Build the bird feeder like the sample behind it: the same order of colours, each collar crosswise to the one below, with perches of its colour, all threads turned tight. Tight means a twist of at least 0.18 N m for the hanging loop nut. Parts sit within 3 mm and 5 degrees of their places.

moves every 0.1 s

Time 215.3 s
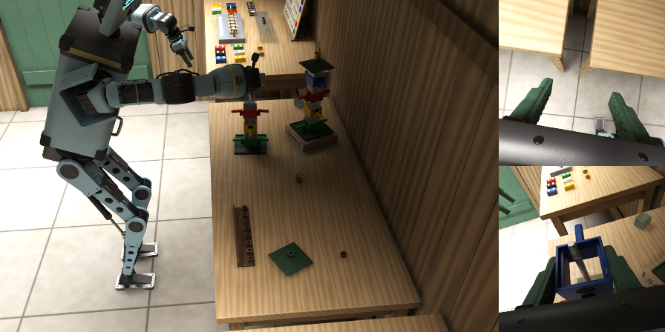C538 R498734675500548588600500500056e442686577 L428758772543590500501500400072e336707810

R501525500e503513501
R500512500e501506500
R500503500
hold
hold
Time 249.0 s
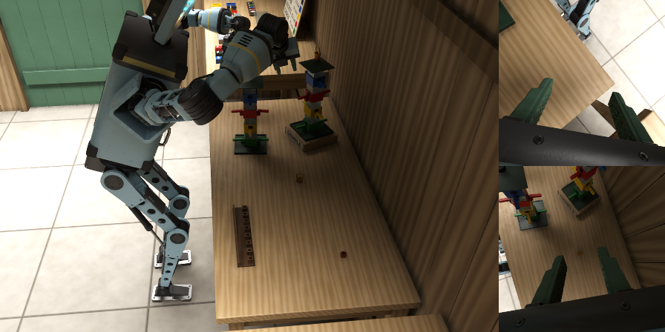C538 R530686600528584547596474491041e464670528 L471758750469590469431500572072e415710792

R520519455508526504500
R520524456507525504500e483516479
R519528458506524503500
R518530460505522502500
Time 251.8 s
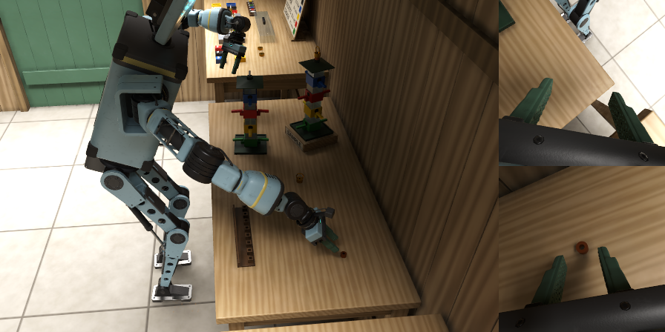C538 R565795511567574495492500400041e463713517 L471758750469590470431500572072e415710792

hold
hold
R505509501500501500500
R511518501
R515523501
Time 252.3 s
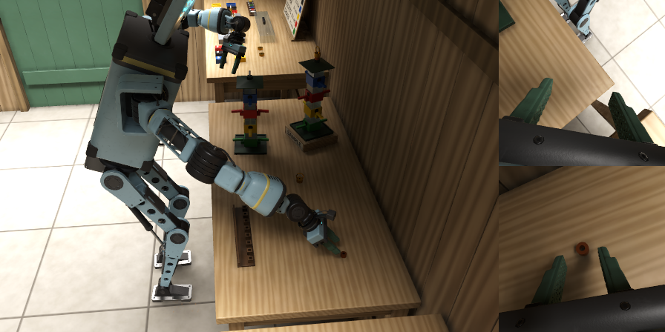C538 R567799512566574494491500400041e466716520 L471758750469590470431500572072e415710792

R515522500
R510517500
R506510499
hold
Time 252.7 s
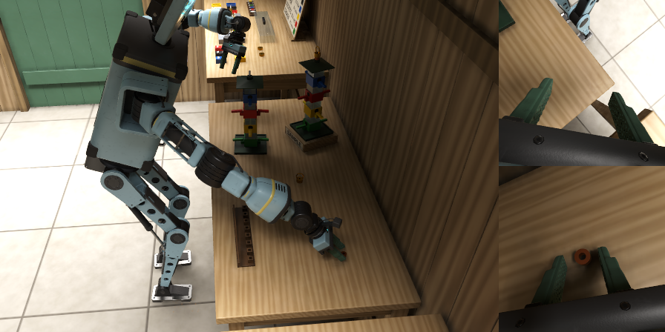C538 R572807512567574494491500400041e471725526 L471758750469590470431500572072e415710792

hold
hold
R500500500500500500460
hold
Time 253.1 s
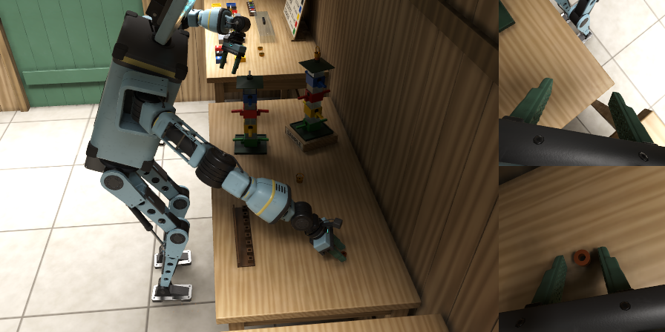C538 R572807511567574494491500400036e471726526 L471758750469590470431500572072e415710792

hold
hold
R500498501
R500489500
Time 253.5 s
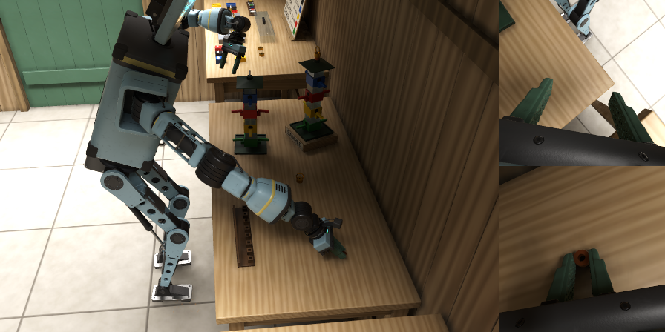C538 R572807512566574494491500400019e471725526 L471758750469590470431500572072e415710792

R500477500
R498467503500499500500
R495461510500496500500
R490460521500493500500
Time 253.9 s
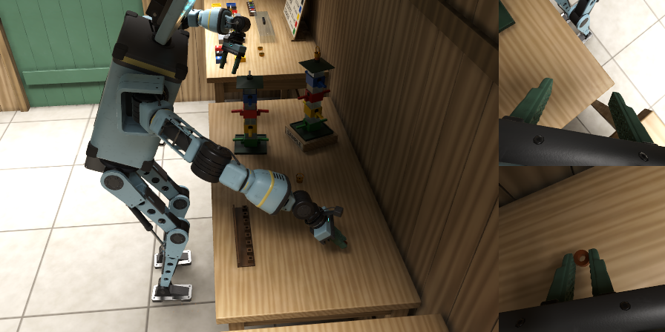C538 R572793514567574496494500400019e467715521 L471758750469590469431500572072e415710792

R486462531500489500500
R483463537500487500500
R482464540500486500500
R482464541500486501500
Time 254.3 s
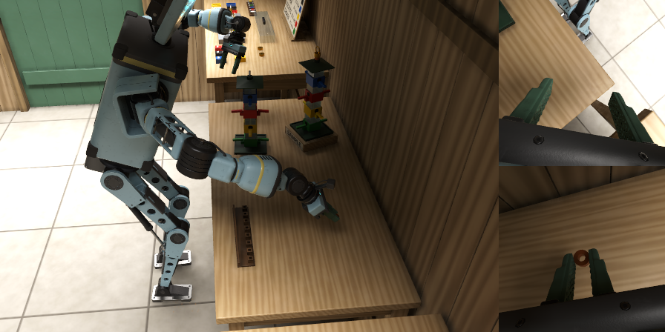C538 R565777529567574507512499401019e458706513 L471758750469590469431500572072e415710792

R482463541500486501500e484486491
R482463541501486500500
R482464541501486500500
R482464541500486500500
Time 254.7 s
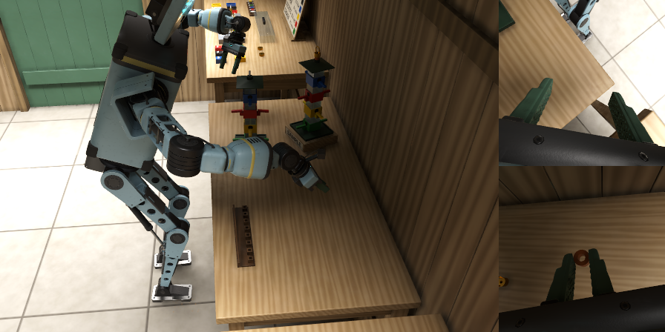C538 R557761547564574521532500405019e452701510 L471758750469590470431500572072e415709792

R482463540500486500500
R481463540500485501500
R481464540500486501500e500490500
R481465541500486500500e503488502
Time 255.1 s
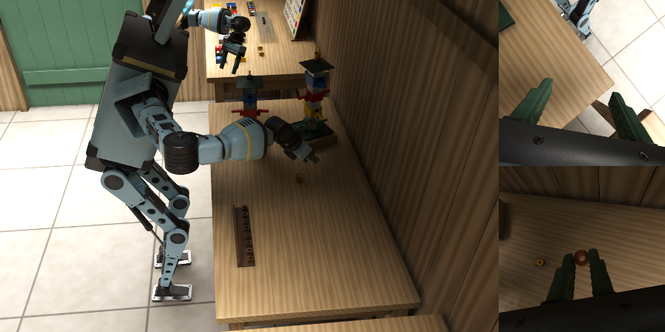C538 R549744564558574533551499414019e450698509 L471758750469590470431500572072e415710792

R480466542500486500500e503488504
R480468544501486500500e506488505
R479472545501485500500e509488507
R478474546500486500500
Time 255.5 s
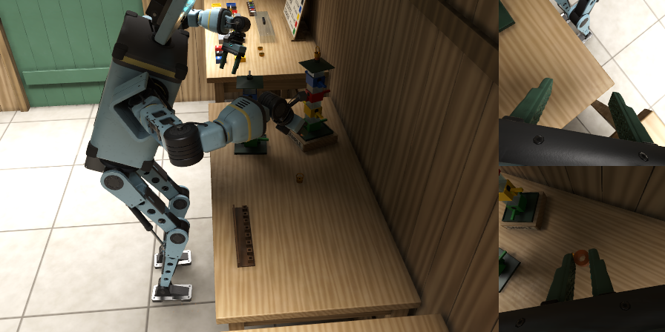C538 R541730584549574545568500427019e452692511 L471758750469590470431500572072e415710792

R477477547500486500500
R476482548500486501500
R476484549500486500500
R476487549500486500500e518486517
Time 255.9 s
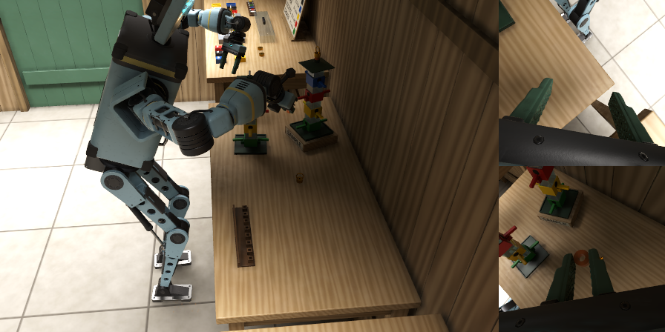C538 R530721605539574554582499443019e459687517 L471758750469590470431500572072e415709792

R476489550500486500500e519485519
R475490550500486500500e520485522
R475490550501487500500e521486525
R476491550501487500500e521488526
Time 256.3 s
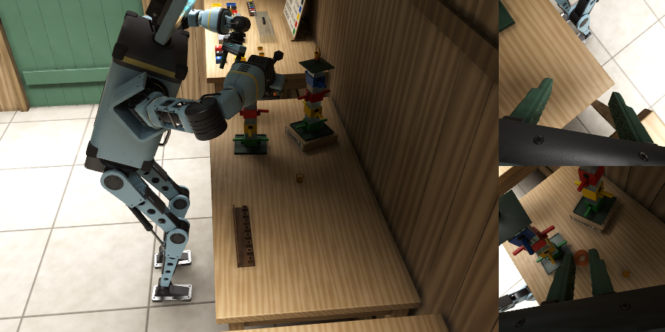C538 R520717627527574561592499461019e468680526 L471758750469590470431500572072e415710792

R475490549500486500500e521487529
R474491548500487500500e521489532
R474492547500488500500e519489532
R472495545500488501500e517490532
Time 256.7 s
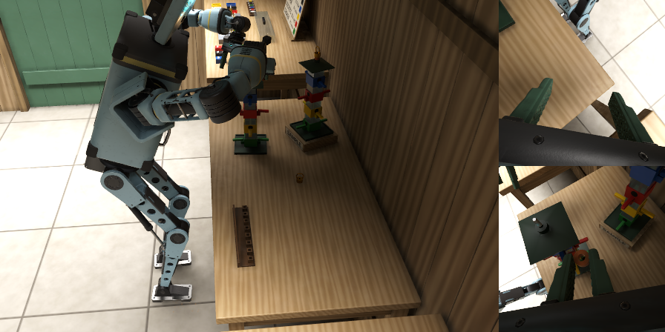C538 R509713649514575565598499480019e477675540 L471758750469590470431500572072e415710792

R471495542501489500500e514490532
R469498538501491500500
R469500534500492500500
R474501527500493500500
